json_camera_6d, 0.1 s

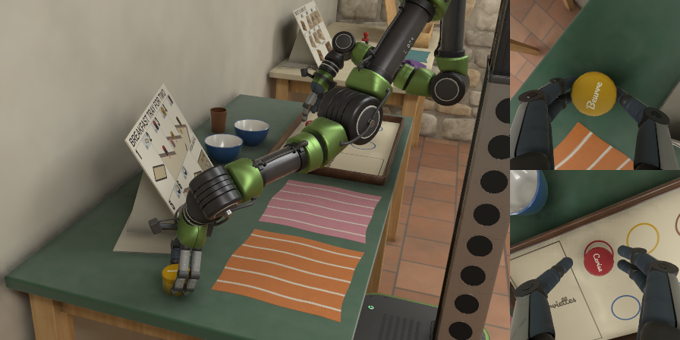R 182 -182 1884, -25 81 52, 55 -32 77, 65, tips 0 -42 145, 12 41 147, -12 41 147. L -154 214 1153, -28 91 31, -33 -40 86, 46, tips 0 32 145, 12 -32 147, -12 -32 147. Base. Camera 696, 4 -91 -41
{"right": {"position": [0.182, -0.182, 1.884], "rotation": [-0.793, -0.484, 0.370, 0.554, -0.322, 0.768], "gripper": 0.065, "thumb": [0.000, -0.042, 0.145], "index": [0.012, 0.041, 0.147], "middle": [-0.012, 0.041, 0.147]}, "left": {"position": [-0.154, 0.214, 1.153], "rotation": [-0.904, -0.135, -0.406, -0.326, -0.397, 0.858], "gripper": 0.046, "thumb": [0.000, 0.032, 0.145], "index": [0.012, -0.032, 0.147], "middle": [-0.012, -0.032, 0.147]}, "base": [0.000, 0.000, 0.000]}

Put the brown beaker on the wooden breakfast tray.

{"right": {"position": [0.123, -0.207, 1.888], "rotation": [-0.792, -0.484, 0.371, 0.556, -0.320, 0.767], "gripper": 0.072, "thumb": [0.000, -0.046, 0.145], "index": [0.012, 0.045, 0.147], "middle": [-0.012, 0.045, 0.147]}, "left": {"position": [-0.154, 0.213, 1.153], "rotation": [-0.904, -0.135, -0.406, -0.326, -0.397, 0.858], "gripper": 0.031, "thumb": [0.000, 0.019, 0.143], "index": [0.012, -0.021, 0.145], "middle": [-0.012, -0.021, 0.145]}, "base": [0.000, 0.000, 0.000]}
